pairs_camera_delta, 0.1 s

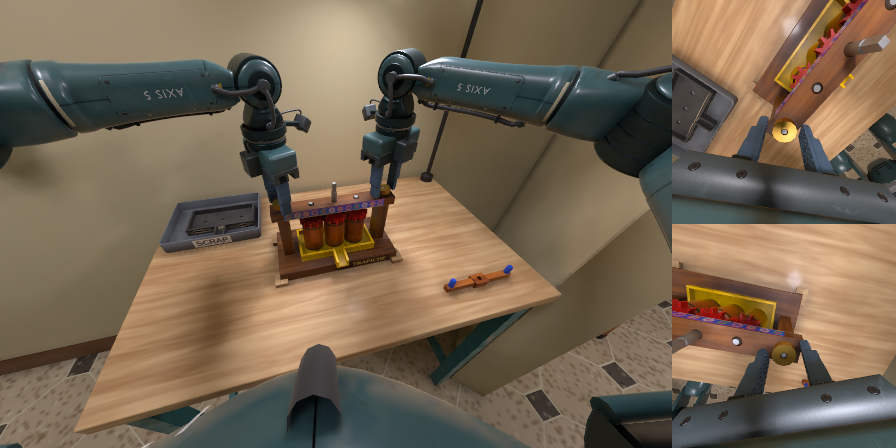R 104 -81 491, 0 74 67, 78 -42 46, 42. L -114 -44 451, 0 75 66, 62 52 -59, 42. Base. Head -4 42. Camera 438, 0 -75 -67

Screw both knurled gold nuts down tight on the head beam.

R: rotation rx=+0.0 ry=-21.3 rz=-19.0 | L: rotation rx=+0.0 ry=-21.3 rz=-19.0 | base forward=+0 left=+0 turn_left=+0.0
